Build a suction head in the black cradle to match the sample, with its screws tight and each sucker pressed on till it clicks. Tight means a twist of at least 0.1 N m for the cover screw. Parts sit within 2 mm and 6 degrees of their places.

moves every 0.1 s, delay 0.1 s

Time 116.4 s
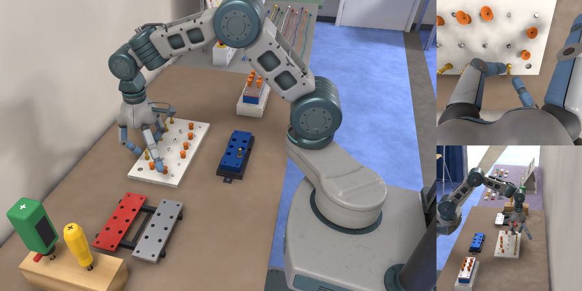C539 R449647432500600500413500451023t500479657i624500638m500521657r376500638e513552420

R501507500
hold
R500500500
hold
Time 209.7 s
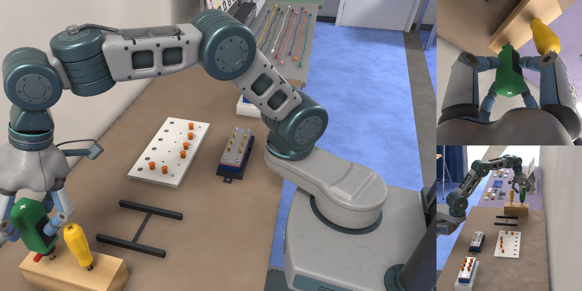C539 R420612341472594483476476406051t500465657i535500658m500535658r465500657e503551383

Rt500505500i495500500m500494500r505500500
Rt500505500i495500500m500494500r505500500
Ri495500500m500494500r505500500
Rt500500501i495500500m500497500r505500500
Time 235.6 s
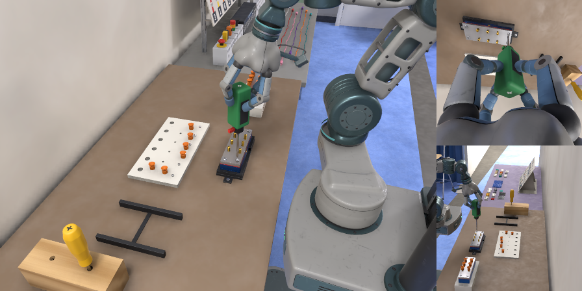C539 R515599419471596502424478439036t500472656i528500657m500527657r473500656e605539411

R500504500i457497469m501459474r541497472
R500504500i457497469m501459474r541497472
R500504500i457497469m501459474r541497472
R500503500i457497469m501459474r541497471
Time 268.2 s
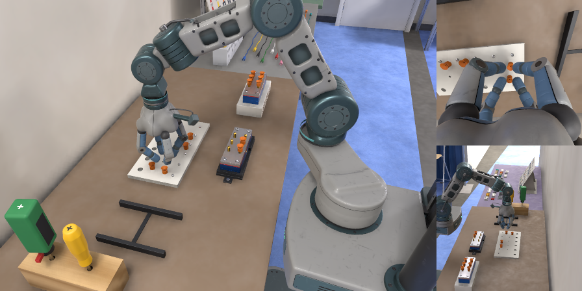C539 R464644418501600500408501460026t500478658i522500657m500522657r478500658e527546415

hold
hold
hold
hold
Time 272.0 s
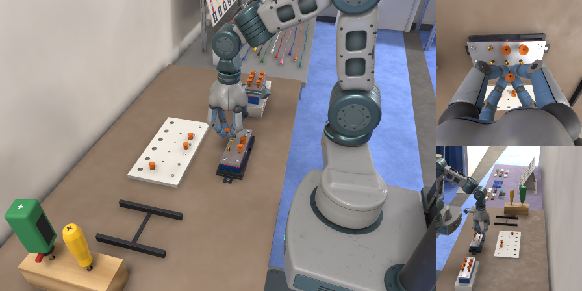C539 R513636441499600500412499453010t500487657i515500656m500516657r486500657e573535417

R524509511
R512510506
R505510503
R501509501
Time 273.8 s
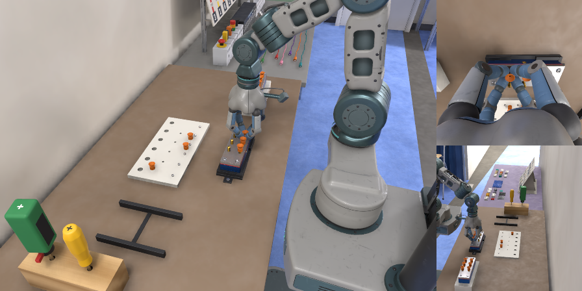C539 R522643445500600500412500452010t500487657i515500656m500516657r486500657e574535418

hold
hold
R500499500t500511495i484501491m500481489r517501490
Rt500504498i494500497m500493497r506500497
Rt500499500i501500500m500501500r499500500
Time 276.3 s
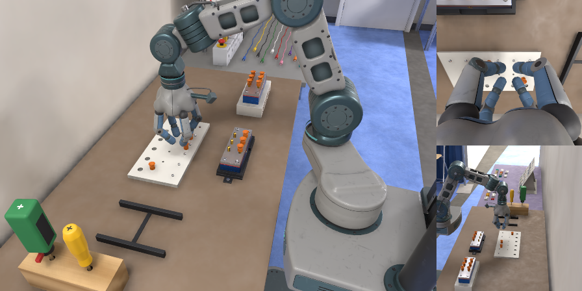C539 R473634428501600500412501452025t500478657i522500658m500522657r478500657e538542418

R462519487e465517496
R472525490e472519498
R485525495e482514499
R494521499
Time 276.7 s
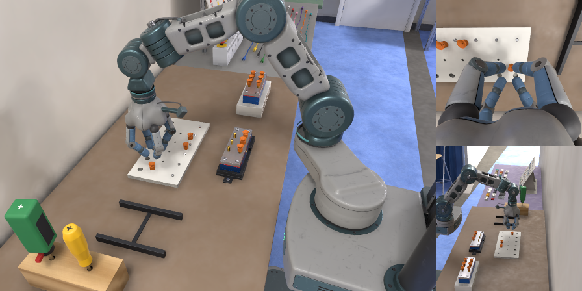C539 R455642422501600500412501452025t500478657i522500658m500522657r478500657e520550417

R499512500
hold
hold
hold
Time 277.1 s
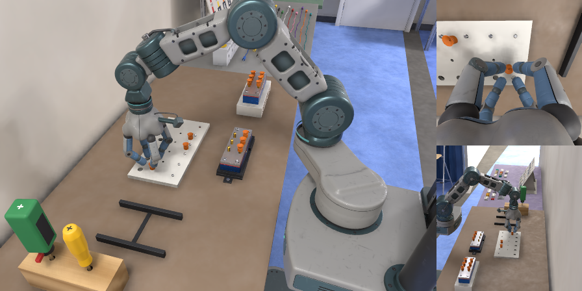C539 R455647422500600500413500452025t500478657i522500658m500522657r478500657e519551417

R500509500
R500517500
R500517501
R500511501
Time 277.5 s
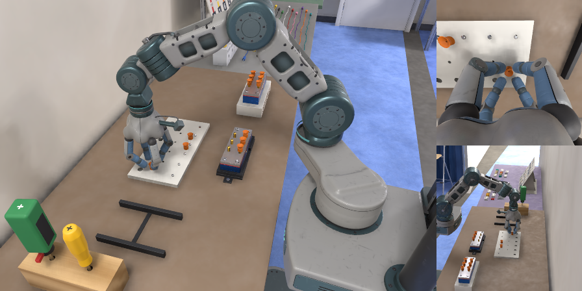C539 R455650422500600500413500452025t500478657i522500658m500522657r478500657e518552417

R501506500
hold
hold
Rt500505500i495500500m500495500r505500500
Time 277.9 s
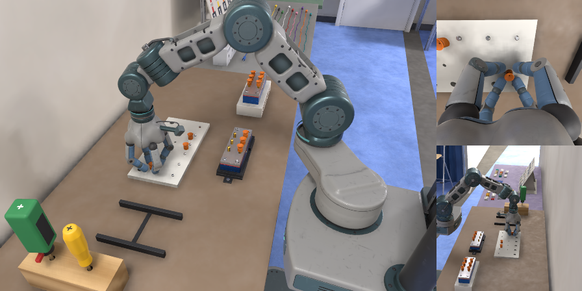C539 R455653422500600500412500452025t500478657i522500658m500522657r478500657e517553417

hold
Rt500505500i495500500m500495500
Rt500505500i495500500m500495500r505500500
Rt500505500i495500500m500495500r505500500
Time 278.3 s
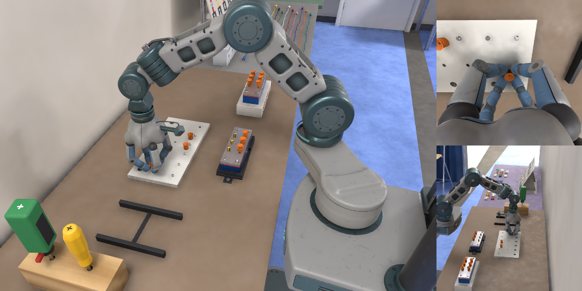C539 R455653422500600500413500452015t500483657i518500658m500517657r482500657e517553417

Rt500501500i495500500m500499500r505500500
Rt500503498i494500497m500494497r505500497
Rt500509495i486500492m500485492r514500492
Rt500515491i478500486m500477486r522500486
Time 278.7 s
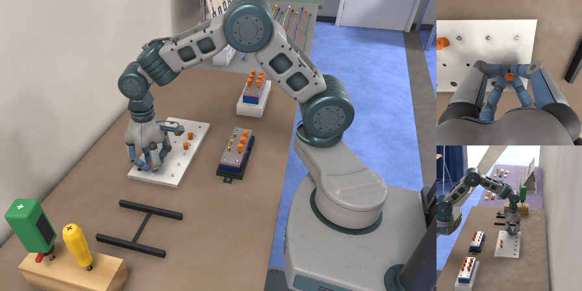C539 R455653422500600500413500452012t500485657i515500658m500515658r484500658e517553417

Rt500516491i477500485m500476485r523500485
R500496500i478500486m500477486r523500486
R500487500t500514492
R506479501
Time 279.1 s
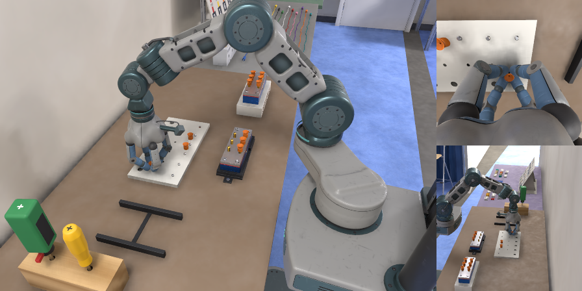C539 R455651422500600500413500452010t500486657i514500657m500514657r485500657e518552417

R519474503500502500500
R532475505500503500500
R543481507500503500500
R549487508500504500500
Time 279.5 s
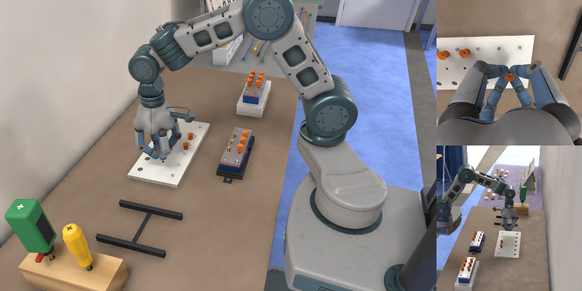C539 R464642423499600500411499454010t500486656i514500657m500514657r485500657e527547417

R552490508500504499500
R552492508500504499500
R552492508500504499500
R551493508500504499500
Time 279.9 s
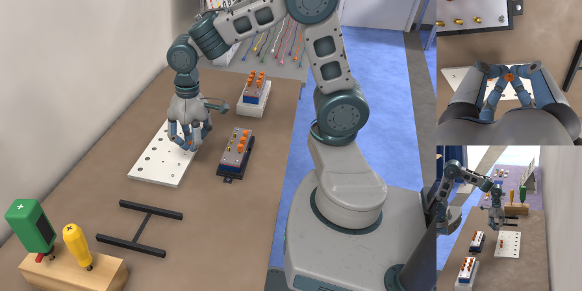C539 R488638428499600501408499460010t500486656i514500657m500514657r486500657e552538417

R549495508499503499500
R543500507499503499500
R534505505500503499500
R522509503
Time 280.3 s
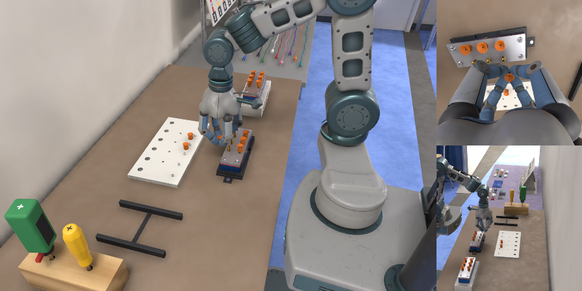C539 R507637431499600500407499465010t500486656i514500657m500514657r486500657e567535416

R510510501
R503510501
R500509500
R500506500
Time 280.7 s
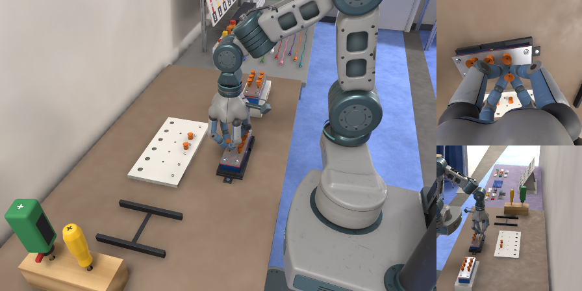C539 R509641431500600500406500465010t500486656i514500657m500514657r486500657e567535417

R500503500
hold
hold
hold
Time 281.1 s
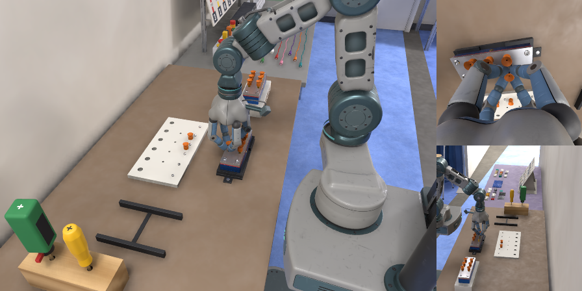C539 R509642431500600500406500465010t500486656i514500657m500514657r486500657e567535417

hold
R499500500
hold
hold
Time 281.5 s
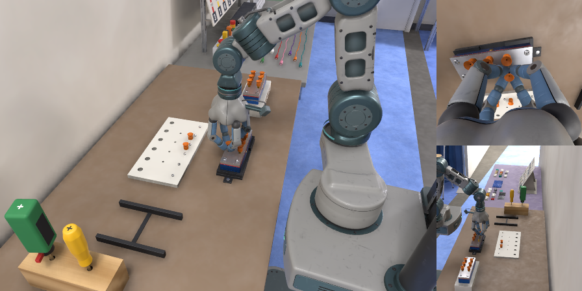C539 R509642431500600500406500465010t500486656i514500657m500514657r486500657e566535417

hold
R500502499
R500504500
R500505500
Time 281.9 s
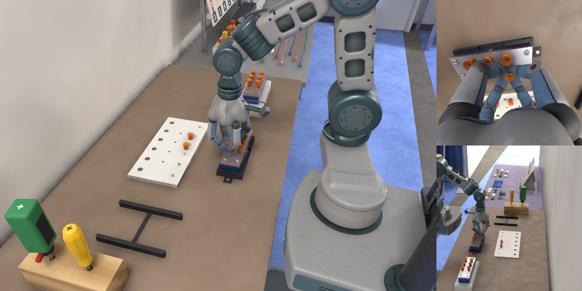C539 R509643431500600500406500465010t500486656i514500657m500514657r486500657e566536417

R500505500
hold
hold
R500501500
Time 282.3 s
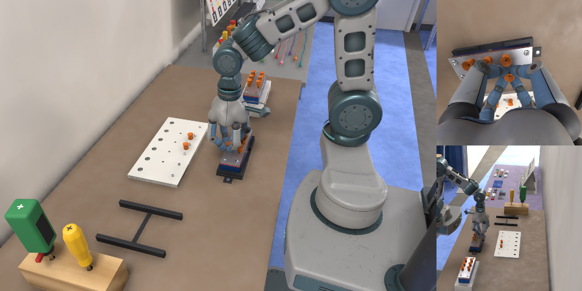C539 R509643431500600500406500465009t500486656i514500657m500514657r486500657e566536417

R500499500
R500499500
Rt500513493
hold
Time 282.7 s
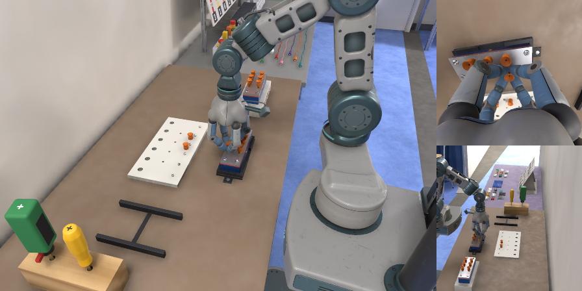C539 R509643431500600500406500465011t500485657i515500657m500515657r485500657e566536417

hold
Rt500507497i489500494m500488494r512500494
Rt500501500i501500500m500501500r501500500
Rt500498500i502500500m500502500r498500500
Rt500496500i504500500m500504500r496500500
Rt500496499i504500499m500504499r496500499
hold
Rt500498500i503500500m500503500r497500500
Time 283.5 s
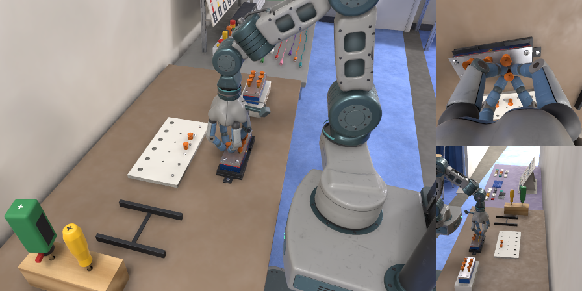C539 R509643431500600500406500465020t500481656i520500656m500520657r481500657e566536417

Rt500498501
R500493501t500498501i502500501m500502501r498500501
R499481501t500498501
R490475504
R474480510500498500500
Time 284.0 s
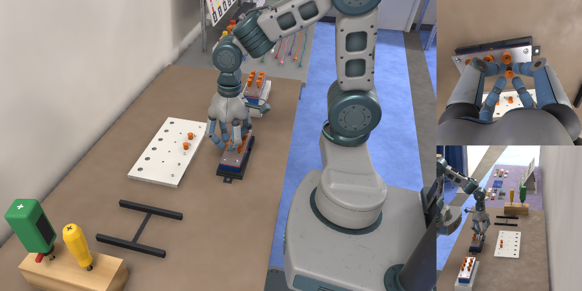C539 R509637431500600500406500465024t500479657i521500657m500521657r479500657e568535416

R461489516500497500500
R455497518500497500500e462510511
R455504518500497500500e458515513
R457510518500496500500
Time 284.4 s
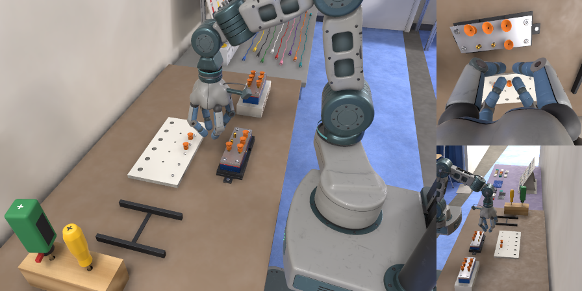C539 R492633437500600500408500461025t500478657i521500657m500522657r478500658e553539421

R462518516
R470525512501497501500
R482526508501497501500
R491523504
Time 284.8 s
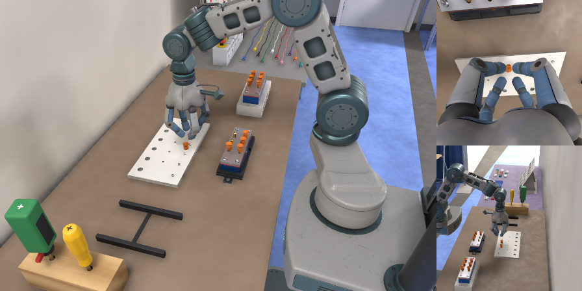C539 R479640443501600500410500457025t500478657i521500657m500522657r478500658e541544424

R497516501
hold
hold
hold
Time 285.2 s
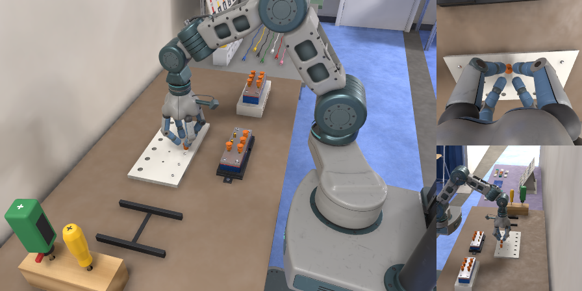C539 R477647444500600500410500456025t500478657i521500657m500522657r478500658e537546425

R501509500
R501516501
R500516501
R500512500
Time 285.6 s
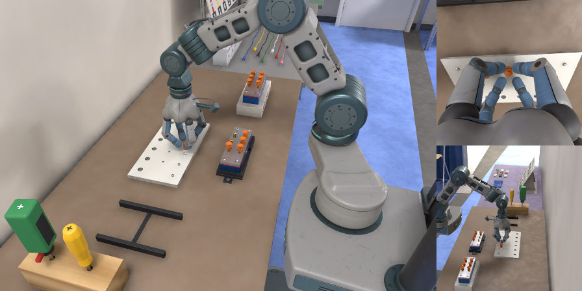C539 R477651444500600500410500456025t500478657i521500657m500522657r478500658e535548426

hold
R500502500
hold
Rr499500500
hold
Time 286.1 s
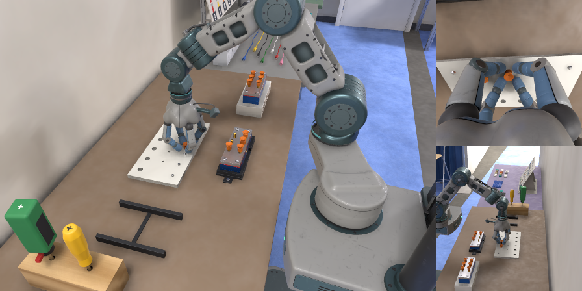C539 R477653444500600500410500456024t500478657i521500657m500522657r479500657e534548426

Rt500505500i496500500m500495500r505500500
Rr505500500
Rt500505500i495500500
Rt500505500i495500500m500495500r505500500
Rt500505500i495500500m500495500r505500500
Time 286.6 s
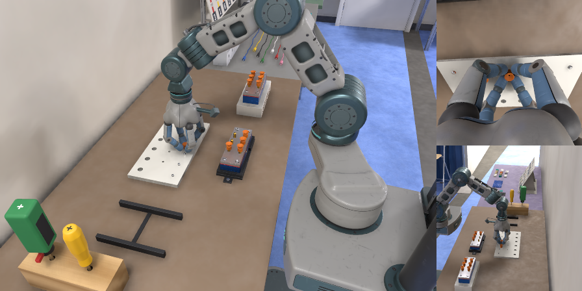C539 R477653444500600500410500456015t500483658i517500657m500517657r483500657e534548426

Rt500501500i495500500m500499500r505500500
Rt500505497i492500496m500491496r508500496
Rt500511493i483500490m500483490r517500490
Rt500516490i476500484m500476484r524500484
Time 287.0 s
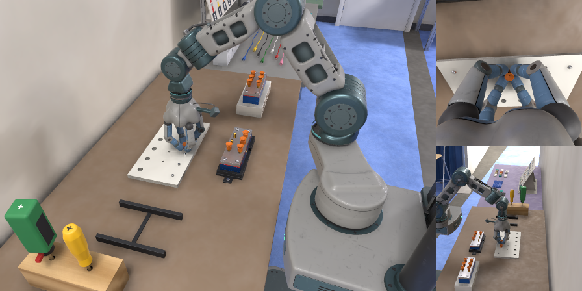C539 R477653444500600500410500456011t500485657i515500658m500515658r485500658e534548426

Rm500477485
R500496500t500514492i478500486m500478486r522500486
R500487500
R506477499500498500500
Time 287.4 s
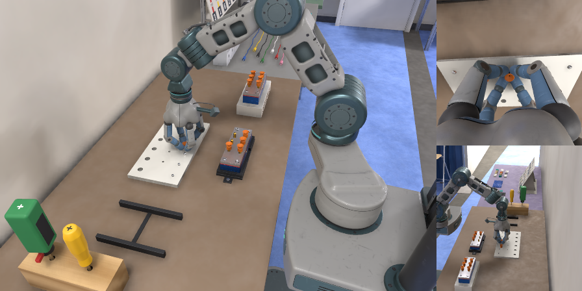C539 R477652444500600500410500456010t500486656i514500657m500515657r486500657e534548426

R517470497500495500500
R531470495500494500500
R543476493499493500500
R550484492499492499500
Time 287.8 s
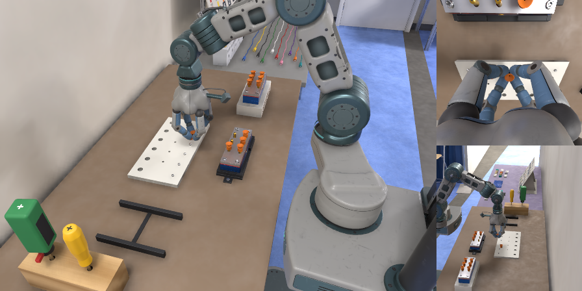C539 R486640443499600501413500450010t500486656i514500657m500515657r486500657e544542424

R552489492500492499500
R547495493500493499500
R539502494499494499500
R527508496499495499500
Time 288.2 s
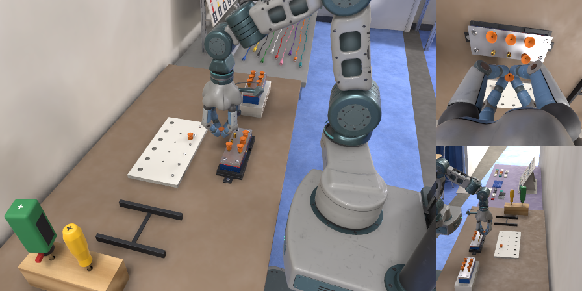C539 R508637439499600500420500440010t500486656i514500657m500515657r486500657e567536418

R514510498
R505510499
R500509501
R500507501
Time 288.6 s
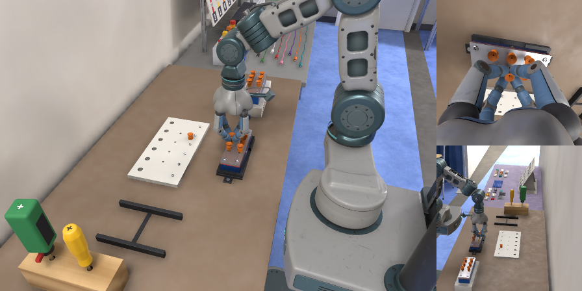C539 R512641439500600500421500438010t500486656i514500657m500515657r486500657e568536419

R500503500500499500500
hold
R500500500500500500500
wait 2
R500502500
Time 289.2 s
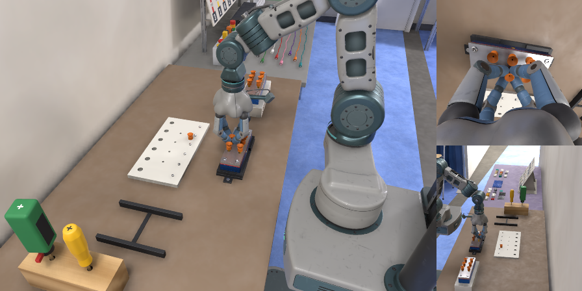C539 R512642439500600500422500438010t500486656i514500657m500515657r486500657e567536419

R500504500
R500505500
R500504500
R500504500
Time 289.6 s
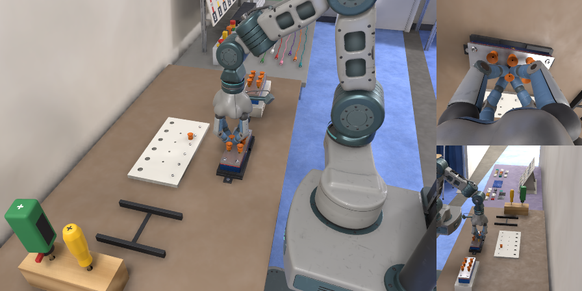C539 R512643439500600500422500438009t500486656i514500657m500514656r486500657e567536419

hold
hold
R500501500
R500499500
R500498500
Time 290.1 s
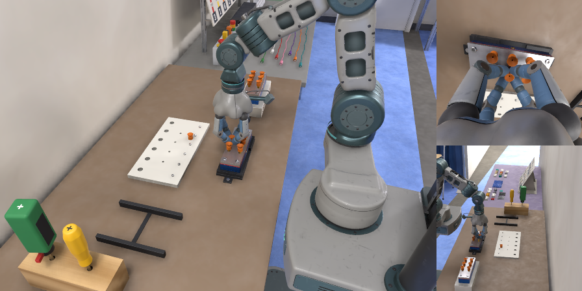C539 R511643439500600500422500438010t500486656i514500656m500514656r486500657e567536419

hold
R500499500
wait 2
Rt500507497i489500494m500489494r512500494
Rt500500499i499500500m500499500r501500500
Rt500498500i502500500m500502500r498500500
Rt500496500i504500500m500504500r496500500
Rt500496500i504500499m500504499r496500499
hold
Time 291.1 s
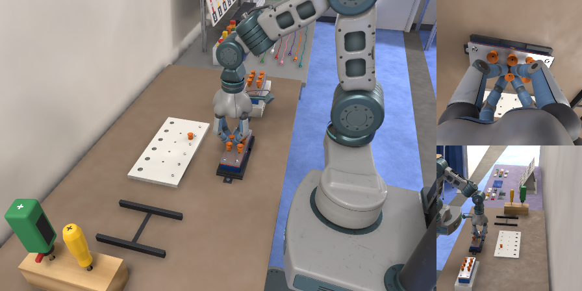C539 R512642439500600500422500438015t500483657i517500657m500517657r483500657e567536419

Rt500498500i502500500m500502500r497500500
Rt500498501i502500501m500502501
R500494500i502500501m500502501r498500501
R499482500500501500500
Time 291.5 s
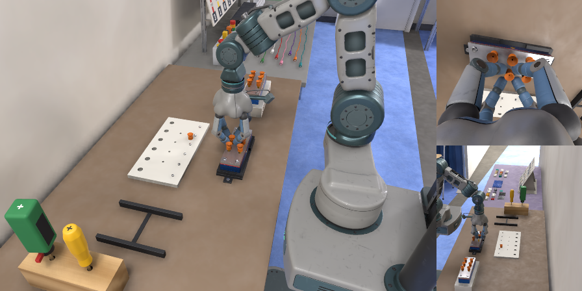C539 R512642439500600500422500438022t500480657i520500657m500520657r480500657e567536419

R490476505500504500500t500499500
R475481514500508500500i501500500r499500500
R462492521500511500500e470509513
R457501523500512500500
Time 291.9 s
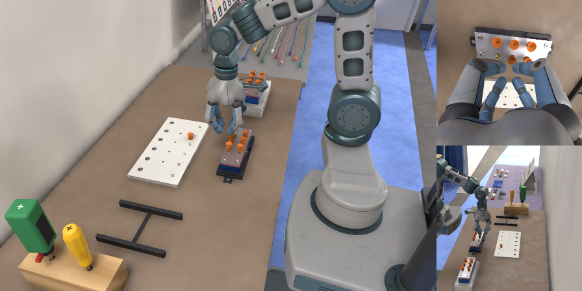C539 R502634444500600500416500446024t500478657i522500657m500521657r478500657e563537421

R459507523500512500500
R458511522501512500500
R462516520501511500500
R469520517501510501500
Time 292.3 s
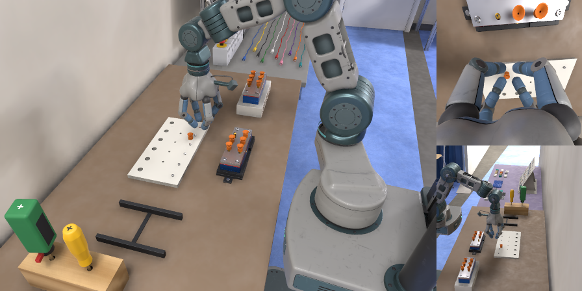C539 R485638453501600500408501461024t500478657i522500657m500521657r478500657e545543427

R479522512500508501500
R489521506500506501500
R496515502501503501500
hold
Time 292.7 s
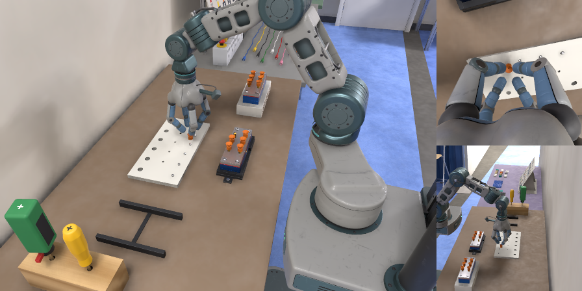C539 R479646456500600499405500470024t500478657i522500657m500521657r478500657e538547430

hold
R500500500
hold
R500502500
R501509500
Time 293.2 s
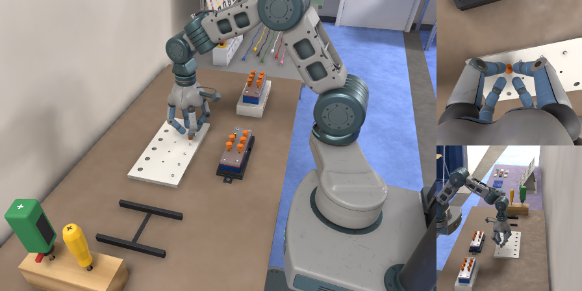C539 R479647456500600500405500470024t500478657i522500657m500521657r478500657e537547430

R501515500
R500515500
R499512500
R500506500
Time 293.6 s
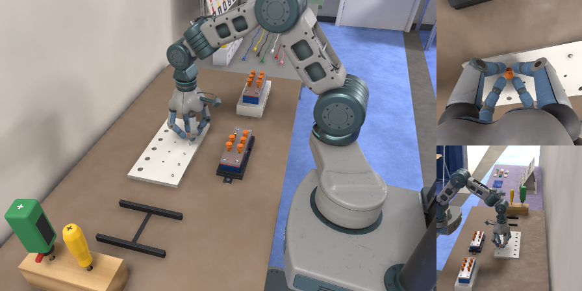C539 R479652456500600500405500470024t500478657i522500657m500521657r478500657e535549431

R500502500
hold
hold
Rt500505500i496500500m500496500r504500500
hold
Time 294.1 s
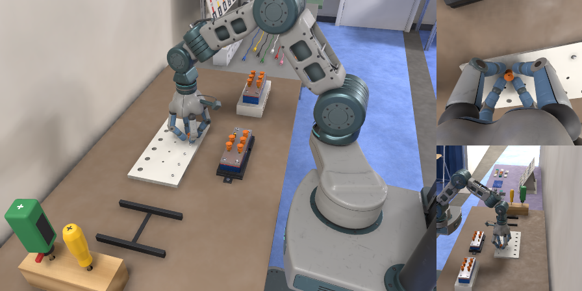C539 R479653456500600500405500470024t500478657i522500657m500521657r478500657e535549431

Ri496500500m500496500r505500500
Rt500505500i496500500m500496500r505500500
Rt500505500i496500500m500496500r505500500
Rt500505500i496500500m500495500r505500500
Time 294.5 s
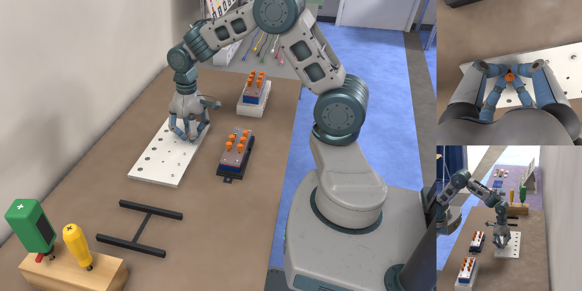C539 R479653456500600500405500470015t500483657i517500657m500518657r483500657e535549431

Rt500503498i497500498m500496498r504500498
Rt500508495i488500493m500487493r513500493
Rt500514492i479500488m500479487r521500487
Rt500515491i477500486m500476485r523500485
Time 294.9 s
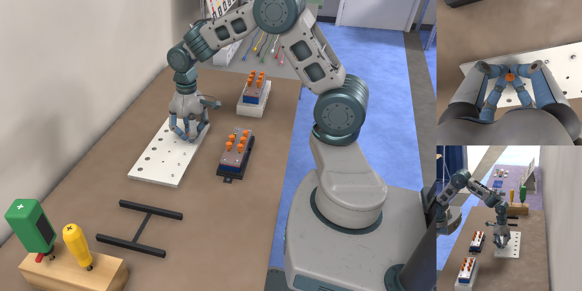C539 R479653456500600500405500470012t500485657i516500657m500516658r485500658e535549431

R500496500i478500487m500477486r522500486
R500487500m500478487
R507478498500498500500
R519472495500493500500
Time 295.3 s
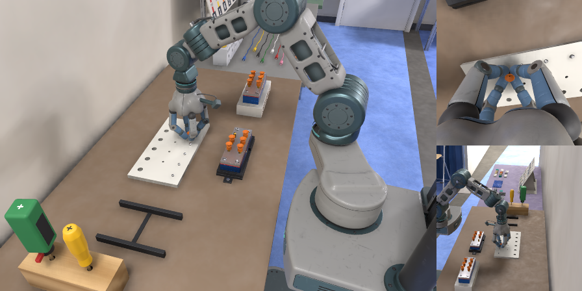C539 R480650456500600500405500470010t500487656i515500656m500515657r486500657e538547430

R532472491500489500500
R543477488500487500500e545484487
R549484487499486499500
R551488487499486499500
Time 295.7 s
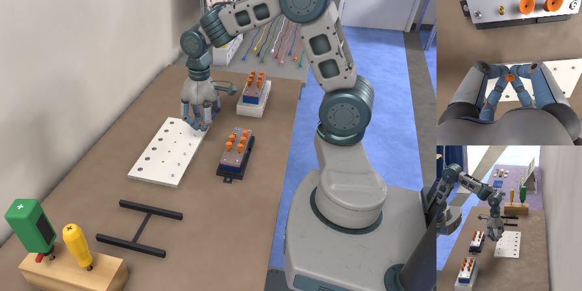C539 R491640453499600501410500457010t500487656i515500656m500515657r486500657e550542426

R545493487499488499500
R537500489500490499500
R526506493500492499500
R513510497499495499500
